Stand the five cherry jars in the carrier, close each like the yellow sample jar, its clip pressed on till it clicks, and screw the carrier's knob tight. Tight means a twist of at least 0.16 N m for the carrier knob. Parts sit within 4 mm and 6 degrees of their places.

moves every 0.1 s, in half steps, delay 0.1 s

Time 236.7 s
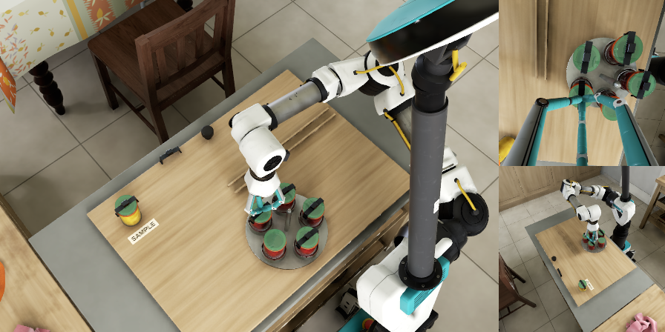C561 R510834402500600500532500405000t500495699i506503699m496503699e578765458

hold
hold
R499510498t500510496i487493494m514491494
R501498497t500491500i504503499m495502499
R501482497t500471501i524515501m474514501
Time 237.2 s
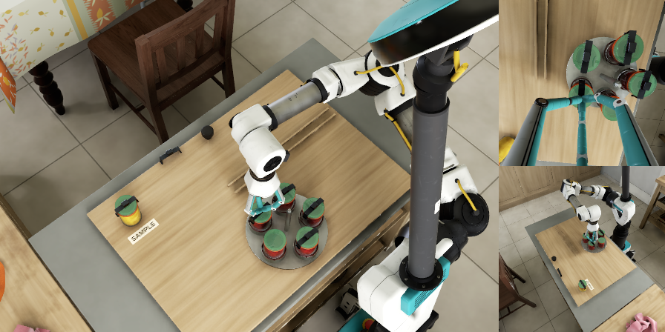C561 R509835402500600500532500405000t500495699i505502699m497503699e578765458

R501468497t500470502i531519502m467519502
R501460497501500502500t500472501i524514501m474515501
R501460497t500488500
R501454497m497502500
R501444497
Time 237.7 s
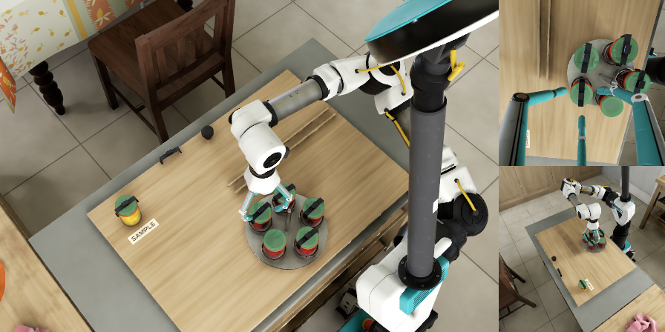C561 R509830402500600500532500405071t500457700i536521700m463521700e579763457

R499446496
R501458497
R501476497
hold
R501494497
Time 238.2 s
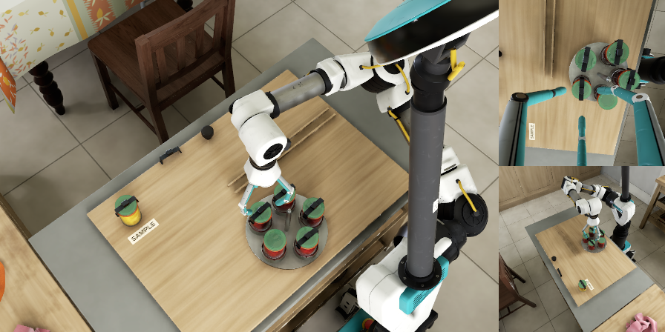C561 R509821402500600500532500405072t500457700i536521700m463522700e579759456

hold
hold
hold
B500503500
B500512500
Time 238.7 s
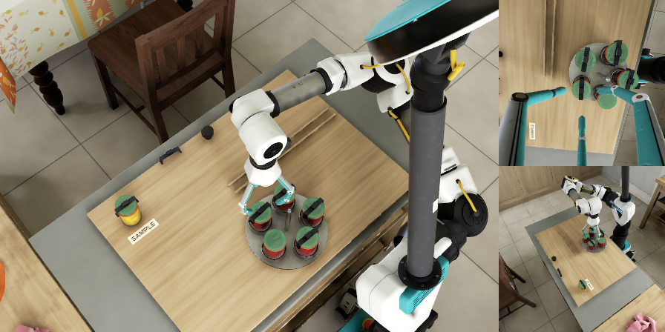C561 R510820402500600500532500405072t500457700i536521700m463522700e580759455

B500526500
B500539500
B500549501
B500556501
B500560501
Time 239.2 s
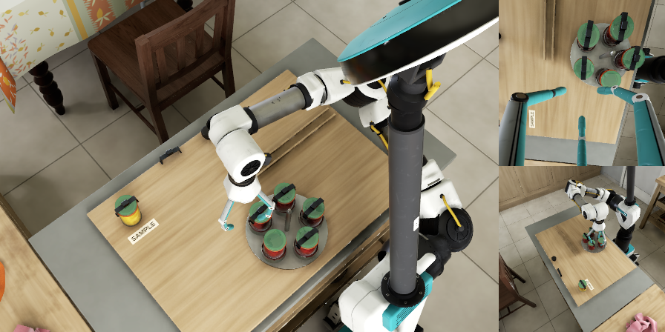C561 R495820389500600500532500405072t500457700i536521700m463522700e566758444

B500561501
B500558500
B500553500
B500546501
B500536501
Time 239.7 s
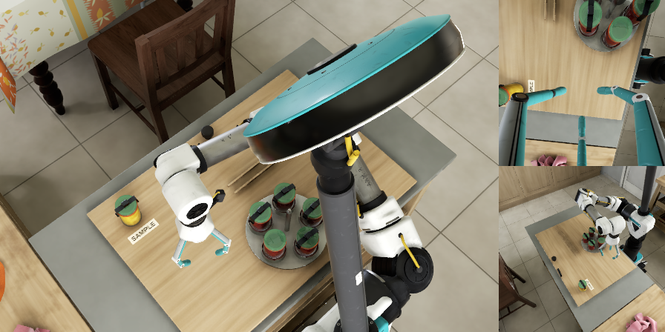C561 R471820367500600501532500405072t500457700i536521700m463522700e543759423

B500524501
B500511500
hold
hold
hold
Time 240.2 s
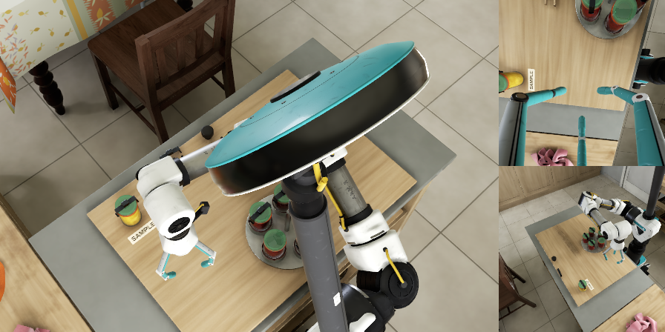C561 R465820362500600500532500405072t500457700i536521700m463522700e536759416

hold
hold
hold
hold
hold
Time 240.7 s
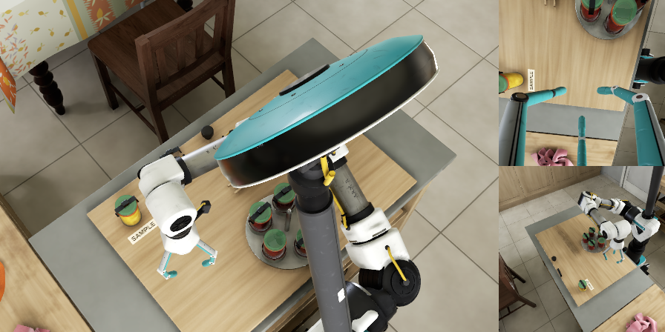C561 R465820362500600500532500405072t500457700i536521700m463522700e535759416

hold
R497494509500498500500t500505500i496498500m504498500
R493492526500496500500i496497500m505497500
R486496558500494500500t500505500i496497500
R480504588500490500500t500501500i499500500m501499500
R471516615500488500500t500506499i494497499m506496499
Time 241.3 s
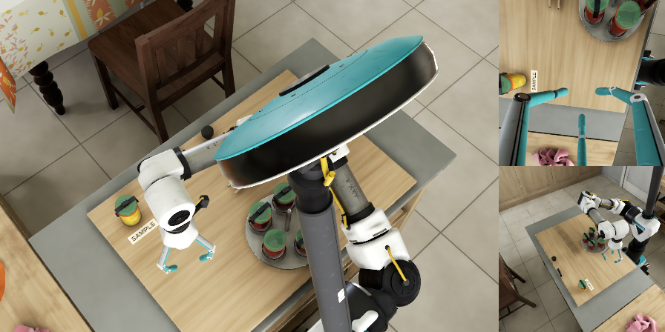C561 R464820366500600500534500406063t500462700i533519700m467519700e536760417

R470524631500486500500t500503500i498499500m503498500
R469530637502486499500t500505499i495497499m505497499
R467532638503486501500t500499500i501500500m499501500
R467534638503484501500m499501500
R467536638503484501500i502501501
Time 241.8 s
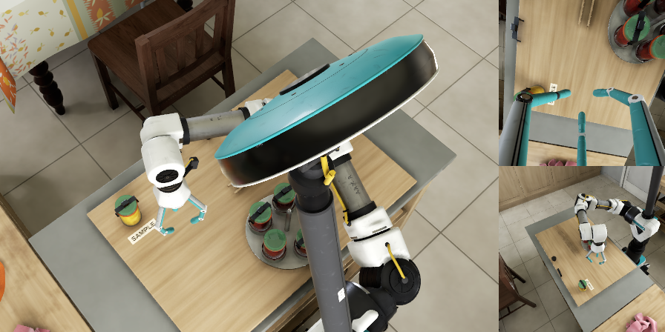C561 R458824392500600499542499409052t500468699i528516699m472516699e540767423

R467538638501484502500
R469540637501486502500
R469542637503486501500
R469544637503486501500
R468544635503484501500
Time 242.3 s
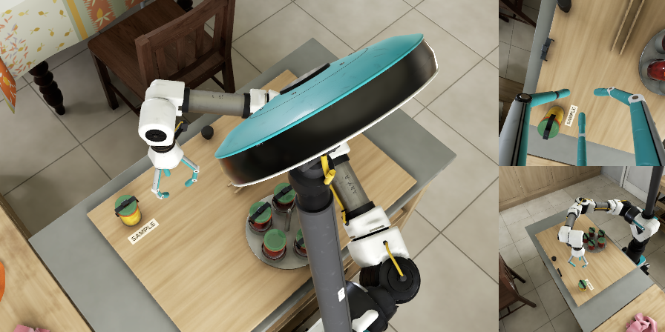C561 R451833421500600499552499415056t500466699i530517700m471517699e539775426

R469546634503484501500
R470546628503486501500
R473546614503488501500
R480536588504490502500
R487526559504492502500
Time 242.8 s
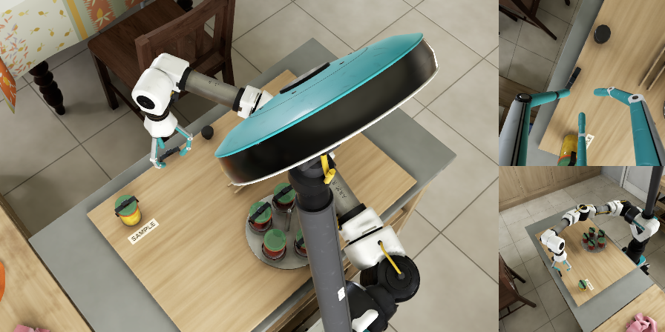C561 R445843449501600499561499421056t500466699i530517700m471517699e529783422

R492514532
hold
hold
hold
hold
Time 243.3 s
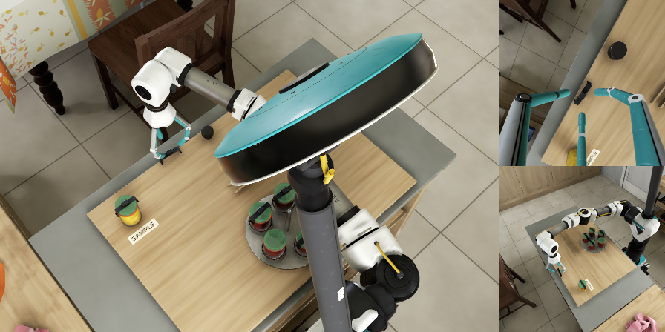C561 R443847457500600500564500423056t500466699i530517700m471517699e524786420

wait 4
R501496494
hold
hold
R503512491500504500500t500505500i495497500m504498500
R507530488500508500500t500510500
R507542488500510500500t500505500i495497500m504497500
R504544492500510500500t500504500i495497500m504497500
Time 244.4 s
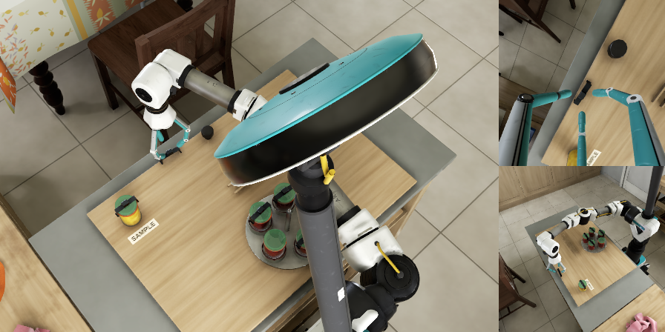C561 R443848457500600500562500422047t500471699i526515700m474516699e525786421

R503532493m504498500
Ri497498499m503499499
Rt500507498i491495497m508495497
Rt500501500i499500500m501499500
Rt500498501i502502501
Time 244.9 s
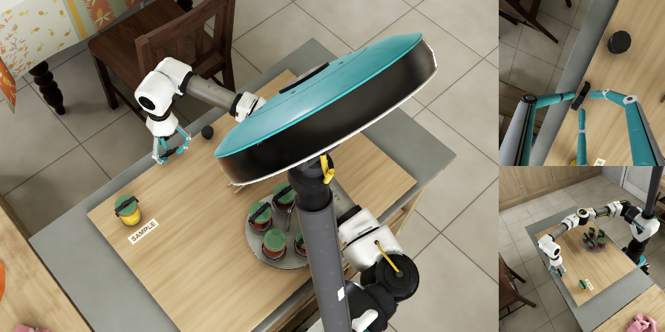C561 R443855456500600500559500419032t500477699i519511698m480512698e527789423

Rm497502502
hold
hold
R502496499t500505500i496497500m504498500
hold
Rt500505500m504497500
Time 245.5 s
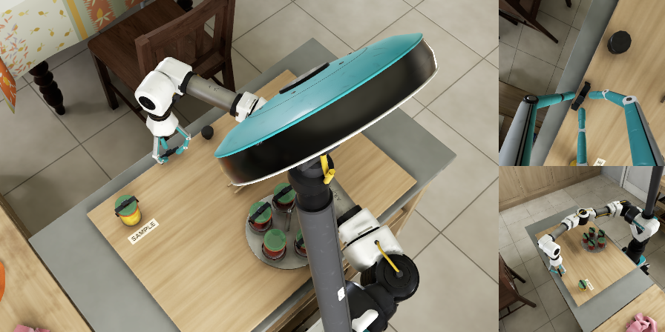C561 R444855456500600500559500419030t500479700i518511699m481511699e527789423

R501498497t500505500i496498500m504497500
Rt500505500i496498500m504498500
R501498497t500505500i496498500m504498500
Rt500505500i496498500m504498500
Rt500501500i500499500m501500500
Rt500505498i495496498m506496498
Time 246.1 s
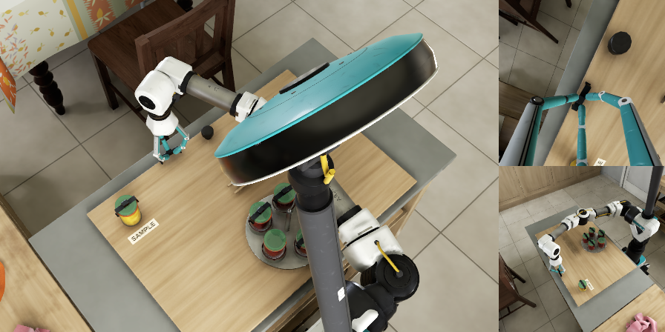C561 R443855456500600500559500419017t500486700i513508700m486508700e527789423

Rt500507497i492495496m509495496
Ri492496497
Rt500506498m508495497
hold
R501494497m507495497
R502484496
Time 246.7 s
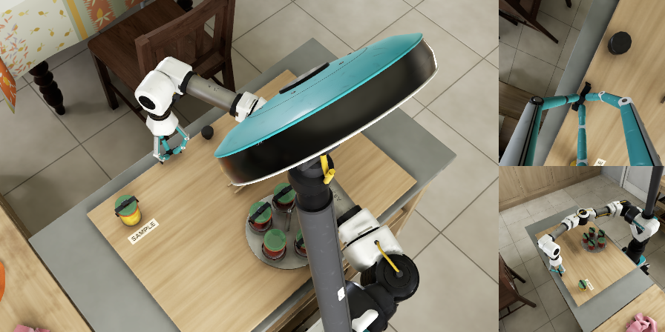C561 R443855456500600500559500419016t500487699i512508699m487508699e527789423

R504470492
R520448477
R540432459500498500500
R561424440e576454534
R575426426500496500500e589454536
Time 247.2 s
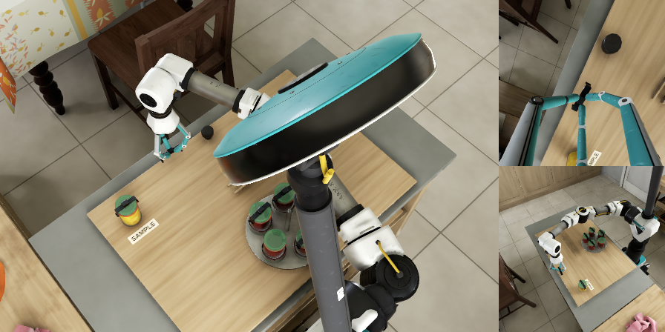C561 R446848454500600500559500419016t500487699i512508699m487508699e531785424

R585432414e593460534
R591440410497496499500e595468530
R594446406
R595450405497496499500
R595456405
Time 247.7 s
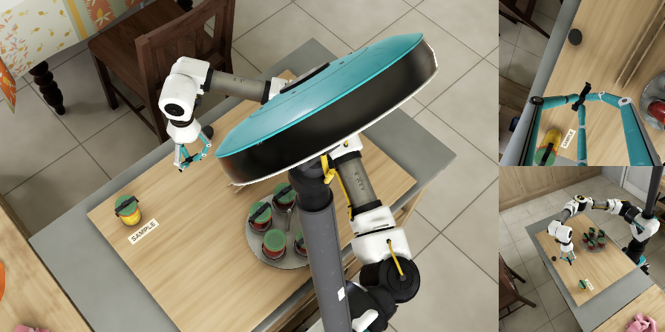C561 R463835438499600501561501421016t500487699i512508699m487508699e552776431

R597460404498496497500
R596462402
R596464402498496497500
R597470401e568490505
R597474401499496498500e569488502
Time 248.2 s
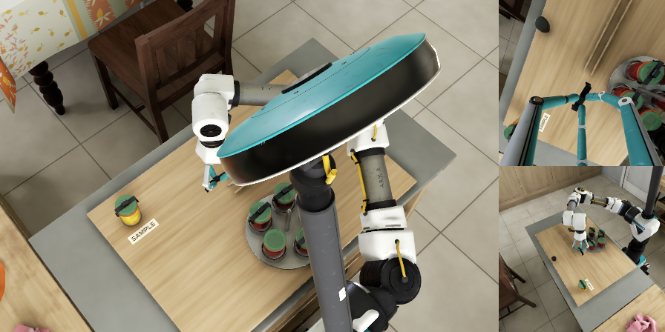C561 R482827418499600501563501422016t500487699i512508699m487508699e568773434

R597478401
R597482401
R599490400499496498500
R597498401
R592512407e550504500
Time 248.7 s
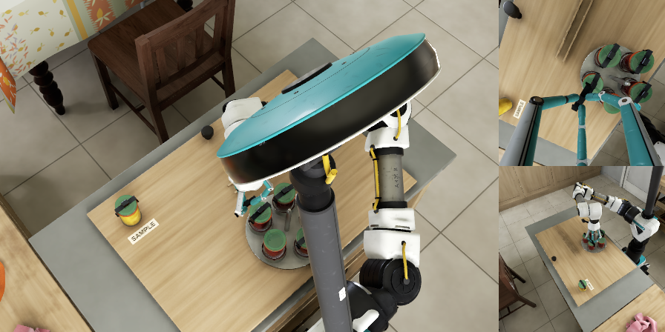C561 R502823398499600501564501424016t500487699i512508699m487508699e581770434

R581524417496498498500e545506499
R561530437
R539528457496498498500t500505498i493495497m508496497
R520518477499498498500
hold
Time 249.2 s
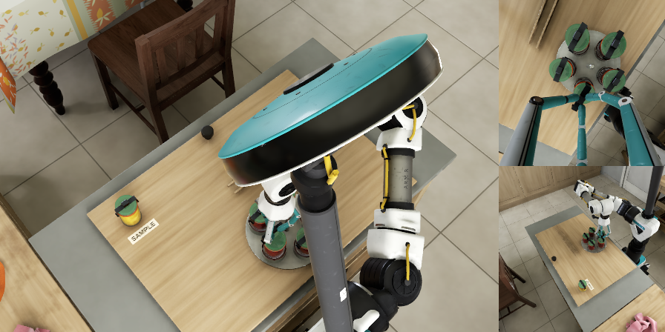C561 R518827383499600500566501425016t500487699i512508699m487508699e589770433

hold
R501500497
hold
hold
hold
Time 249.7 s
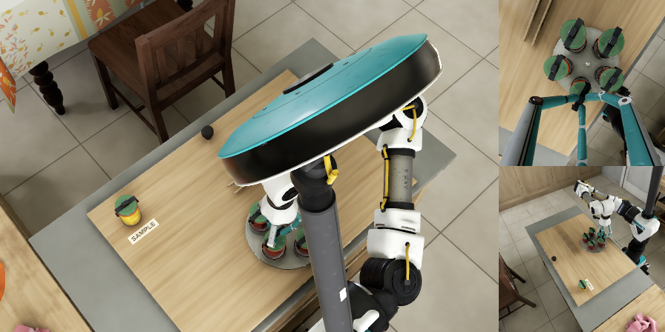C561 R519829382500600500566500425016t500487699i512507699m487508699e589771433

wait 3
R499498498
hold
hold
R498498497
hold
hold
R498506497
R498514497502500499500
R499524496
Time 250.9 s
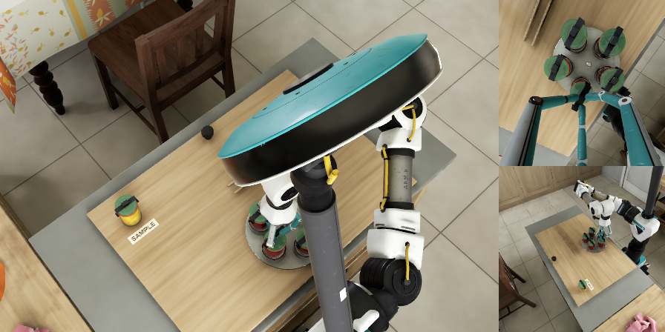C561 R519830382500600500566500425016t500487699i512507699m487508699e589771434

R499528496503502498500i492496498m507495498
R499528496
R499526496
hold
hold
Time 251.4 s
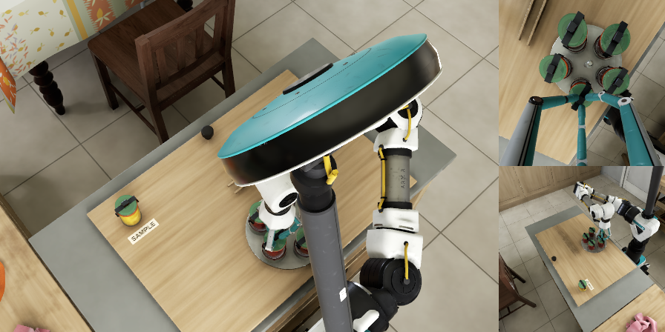C561 R518835382501600501566500424016t500487699i511508699m486507700e587773434

Rt500504499i495496498m508496497
Rt500503499i496497498m507497497
hold
Rm506497498
Rt500502499i497499499m503498499
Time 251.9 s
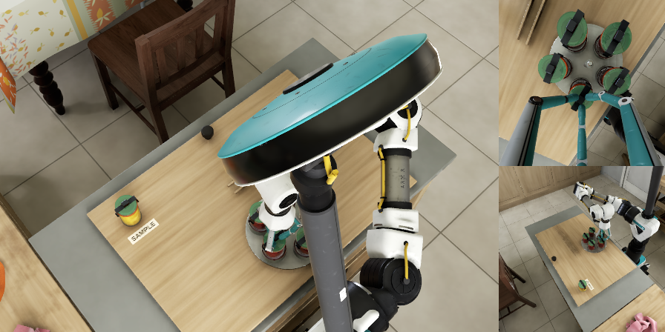C561 R519836382501600501566500424016t500486699i512508699m487508699e587773435

Rt500501500i499500500m500500501
Rt500499500i501501500m499500500
Rt500498500i502501500m499501500
Rt500497500i502501500m498501499
Rt500497500i502501500m498501500
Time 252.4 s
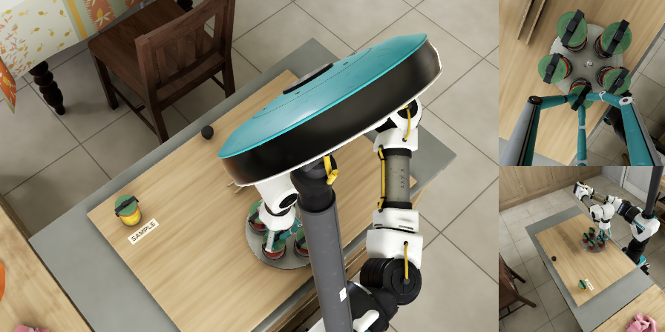C561 R519836382501600501566500424020t500484699i514509699m485509700e587773435

Rt500495500i504502500m496502500
hold
Rt500497500i503501500
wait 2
R498496497
R499490498
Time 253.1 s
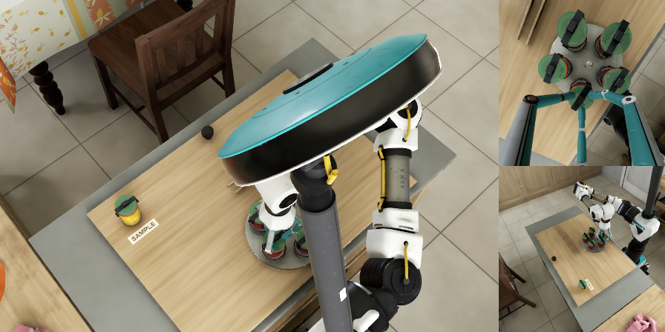C561 R519836382501600501566500424031t500478699i519511699m481511699e587773435

R501482497
R501478497498500501500
R500474500497500502500
R500478500
R500486500
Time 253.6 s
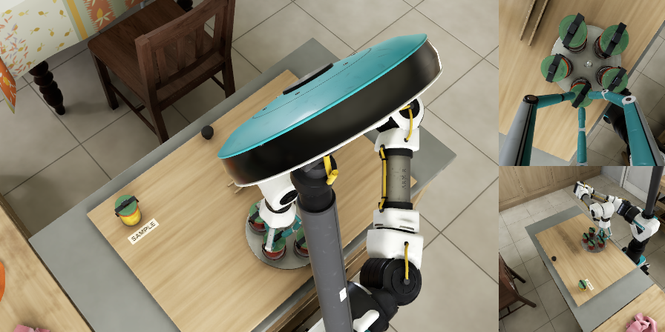C561 R518833382500600500566500425031t500478699i519511699m481511699e588773434

hold
hold
hold
Rt500504500i496498500m504498500
hold
Rt500504500i496498500m504498500
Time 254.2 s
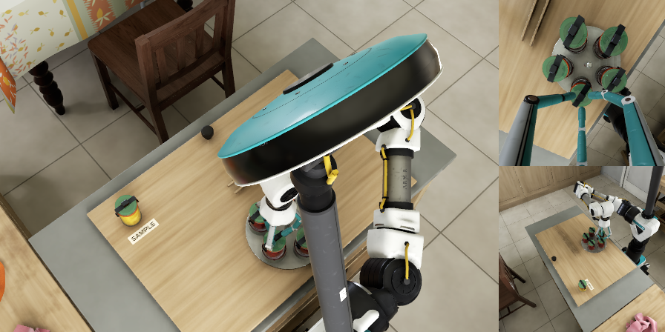C561 R518832382500600500566500425026t500481699i517510699m483510699e589772434

Rt500504500i496498500m504497500
Rt500504500i496497500m504497500
Rt500504500i496497500m504498500
Rt500504500i496498500m504498500
Rt500504500i496498500m504498500
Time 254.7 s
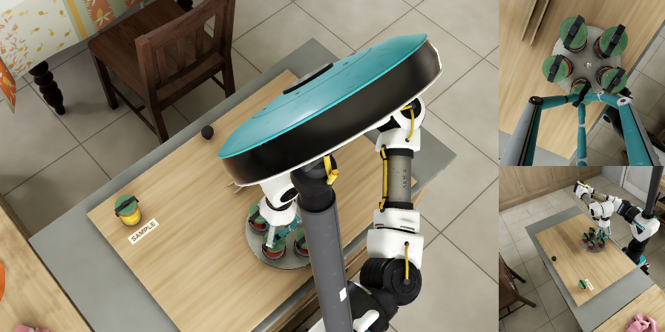C561 R518832382500600500566500424012t500487699i510506699m490506699e589772434

Rt500504500i496498500m504498500
Rt500504500i496498500m504498500
Rt500504500i496498500m504498500
Rt500504500i496497500m504498500
R499502496t500504500
R499508496t500503499i495497498m506497498
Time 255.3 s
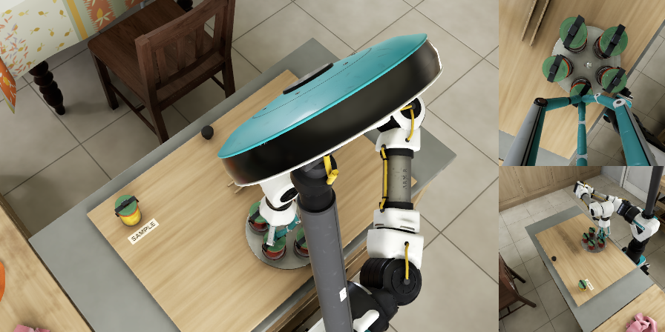C561 R518832382500600500566500425000t500493700i505503700m495503700e589772434

R501516497t500505498i493496497m508495497
R499520498t500505498
R499522498i493496497
R499522498
R499524498
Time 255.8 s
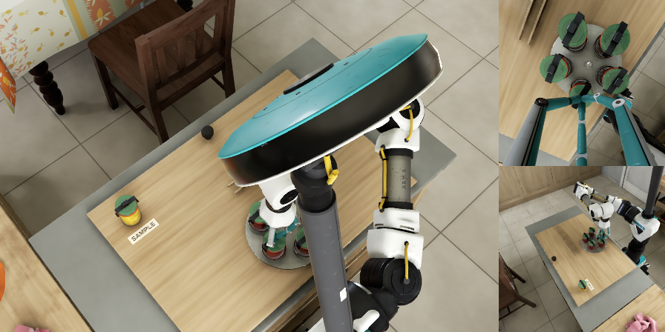C561 R519834382500600500566500425000t500494700i505503700m496502700e588774435

Rt500510497i487493495m512493495
Rt500515495i481490492m519489492
Ri481489492
Rt500514495m519489492
hold
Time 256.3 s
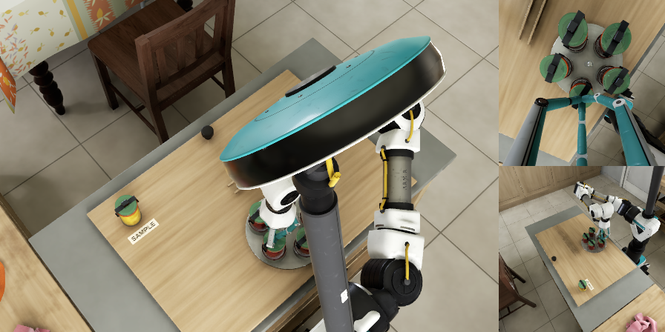C561 R518835382500600500566500424000t500495699i505502699m496503699e589774435

R500518500t500513495i482490492m518489492
R500508500t500503498i492496496m508495496
R500496500t500485500i511506500m489506500e509498499
R500482500t500472501i523514501m476514501e509492496
R501466497t500472502i524514502m475514502e511484495
R499456498501496502500t500486501i516510501m483510501
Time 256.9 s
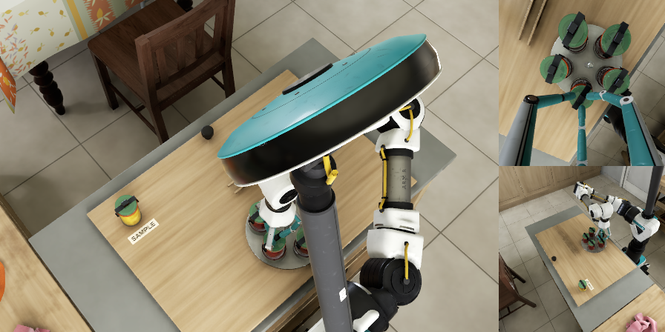C561 R518834383500600499566499424037t500473699i521512699m480512699e589774435

R493454507501492502500t500497500i505503500m494503500
R479450533500484500500m499501500
R465448562500478500500
R450460591502472499500
R440476612502468499500e490516507
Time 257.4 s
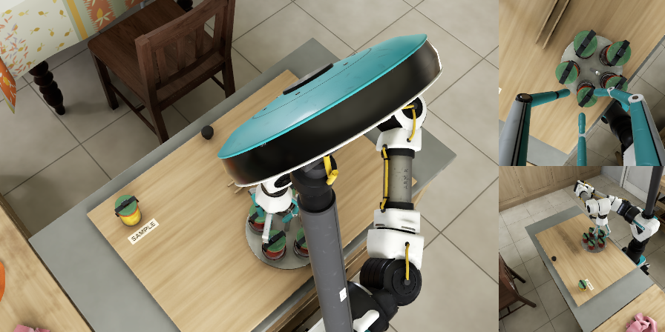C561 R515824389500600499572500431056t500466700i530517700m470518700e589771434

R434494621502466499500
R435508625500464500500
R435518625501464502500
R435526625503464501500
R434530624504464502500
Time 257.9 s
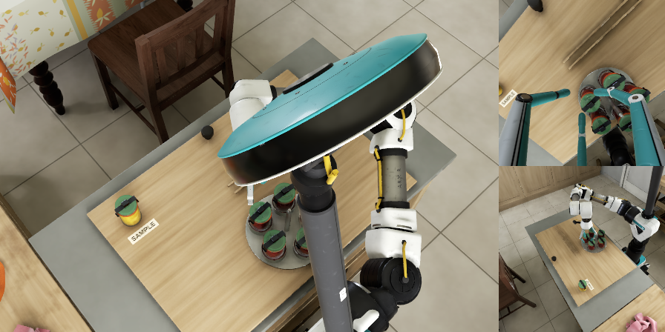C561 R502824415500600499587499451056t500466700i530517700m470518700e585775435

R434534624504464502500e458522506
R434538624503464501500e455520504
R434540624503464501500e446518502
R434544621503464501500
R434546621504464502500
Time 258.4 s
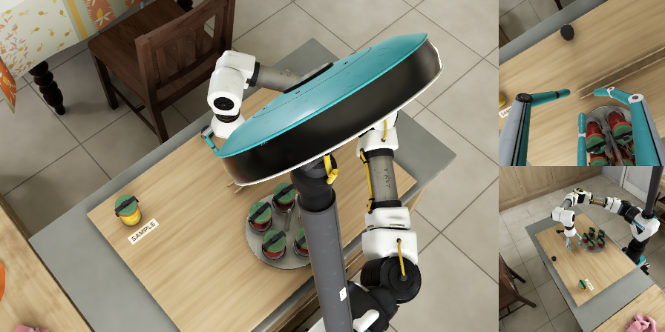C561 R488832441501600499597499475056t500466700i530517700m470518700e575780437

R436548620504464502500
R436550617502464503500
R440550612504466502500
R445550602504468502500
R456540578504474502500
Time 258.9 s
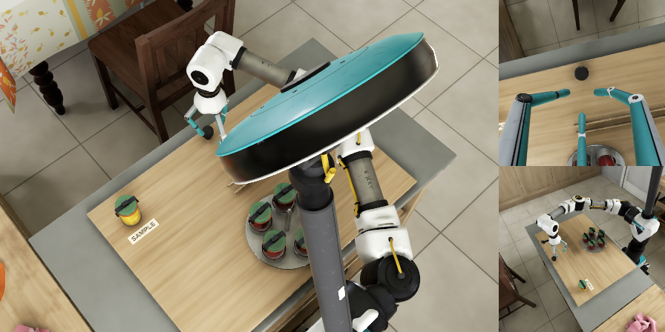C561 R475842466501600499600499500056t500466700i530517700m470518700e559785436

R471528553503482501500
R483516528
hold
hold
hold
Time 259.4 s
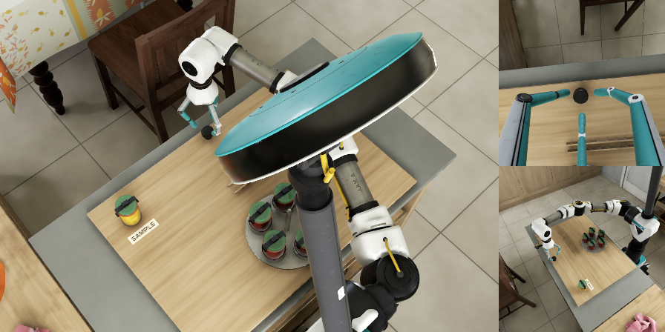C561 R470847475500600499600500510056t500466700i530517700m470518700e548787433

hold
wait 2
R498512494t500502499i497498499m503498499
R499526491t500507498i491495498m509495498
R499540491t500502500i498499500m502498500
R498542494501500502500t500498501i502501501m498501501
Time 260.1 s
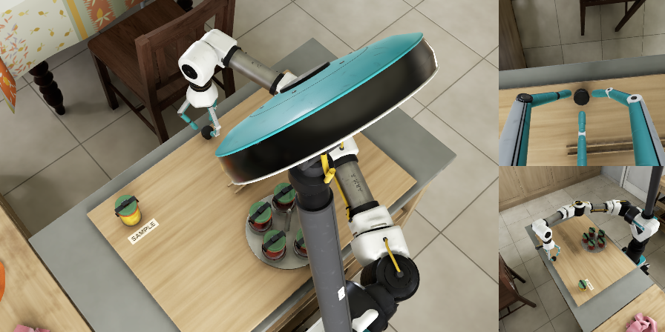C561 R470850475500600500599500510044t500471698i524514698m476514698e549788433

R499530496t500497501
hold
hold
hold
hold
hold
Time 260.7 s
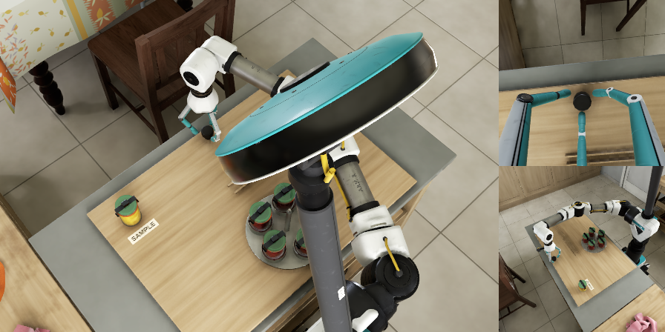C561 R470855475500600500599500510051t500468699i527516699m472516699e550791434

hold
Rt500505500i496498500m504497500
hold
Rt500505500i496498500m504498500
Rt500505500i496498500m504498500
Ri496498500m504498500
Rt500505500i496498500m504498500
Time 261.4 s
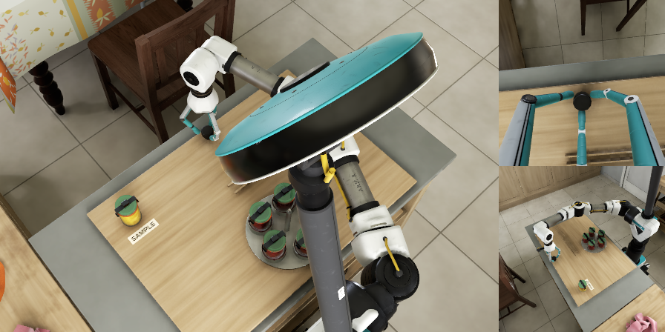C561 R470855475500600500599500510037t500476699i522513699m478513699e550791434

Rt500504500i496497500m504498500
R499498496t500501500i500499500m501500500
Rt500507498i490494497m510494497
Rt500515495i480489493m520488493
Rt500520493i473485489m527484489
hold
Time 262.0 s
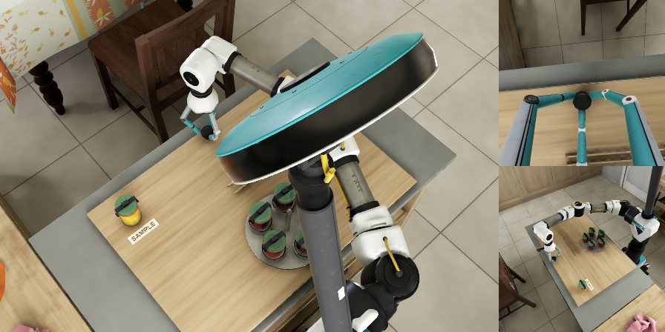C561 R470855475500600500599500510031t500479699i519511699m480511699e550791434

R502492496
R502480496500498500500
R512466482500490500500
R527452461500478500500
R545446438500466500500
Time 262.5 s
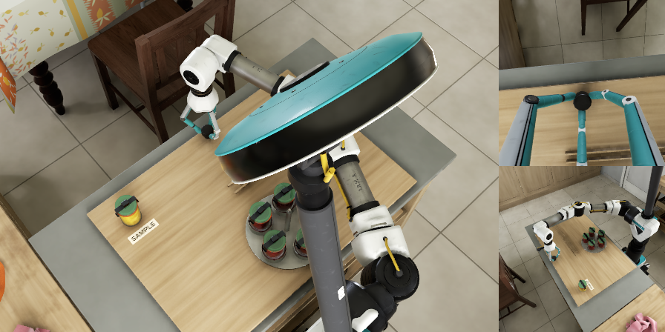C561 R470853474500600500599500512030t500480698i519511699m481511699e551790434

R557442423500458500500
R565444413500452500500e581476513
R567444409499450498500
R570446407499450498500
R570450407499450498500
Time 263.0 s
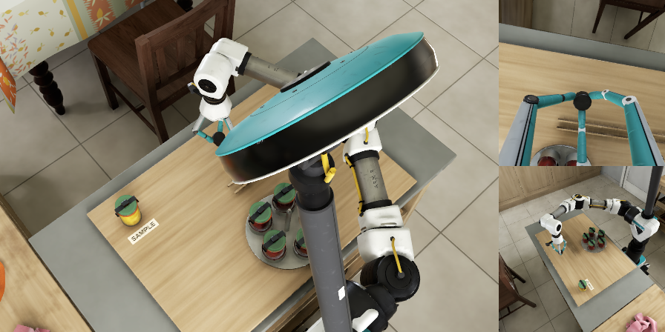C561 R481842460499600501592500540030t500480698i519511699m480511699e567785437

R571452404499450498500
R571450404497450499500
R571452404497450499500
R569452406499450498500
R571454404499450498500e554490495
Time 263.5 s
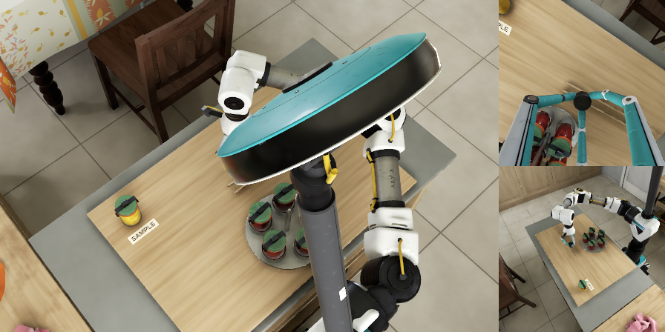C561 R495833440499600501572500570030t500480698i519511699m480511699e582783437

R571454404499450498500e557472488
R572458403498450497500e556470487
R572460403498448497500
R571462402498448497500
R571464402499450498500
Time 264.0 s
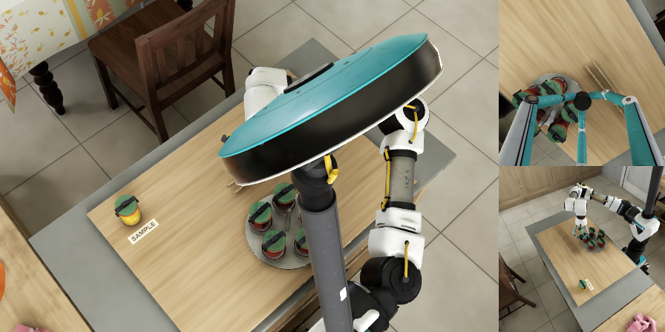C561 R510824421499600501542499591030t500480698i519511699m480511699e594778435

R571468404499452498500
R569476408499454498500t500517495i474486490m527485489e539498493
R557486423499460498500e532500493
R542494441497470499500e527504497
R525500462497482499500e519508499
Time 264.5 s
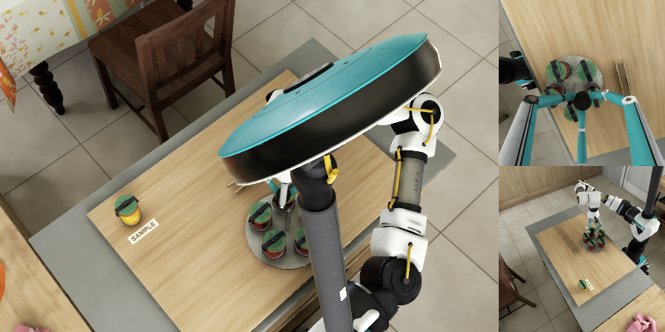C561 R524819402499600501509499600030t500480698i519511699m480511699e601777434

R513502479
R505500489499496498500
hold
hold
hold
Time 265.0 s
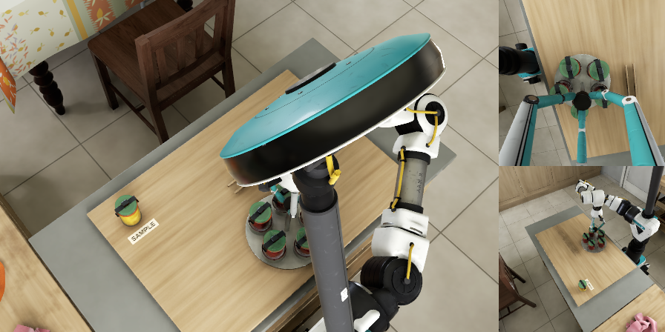C561 R528819398500600500501500600030t500480698i519511699m480511699e603777433

hold
R499498498
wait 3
R501504497
R499514496
R499520496
